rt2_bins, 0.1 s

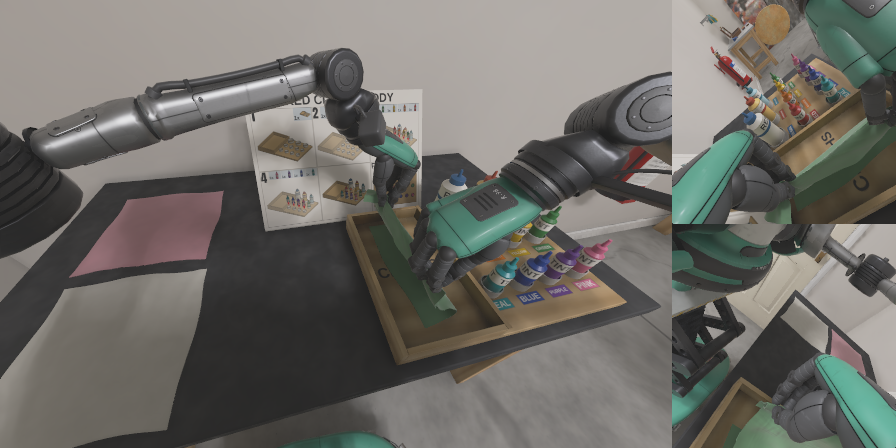R 323 -182 146, 1 0 -100, -9 100 0, 0, tips 16 41 123, 22 54 125, 3 54 125, -13 49 122, -28 51 109. L 494 -164 147, 1 0 -100, -8 100 0, 0, tips 13 -40 125, 21 -51 126, 3 -51 126, -13 -47 122, -28 -49 109. Base. Head -9 31. Camera 183 -14 400, 71 -13 -69, -15 -99 3

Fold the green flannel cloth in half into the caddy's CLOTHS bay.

0 127 139 131 128 128 128 255 128 128 128 128 128 128 128 128 128 128 128 128 128 128 128 127 138 131 128 128 128 255 128 128 128 128 128 128 128 128 128 128 128 128 128 128 128 128 128 128 128 128
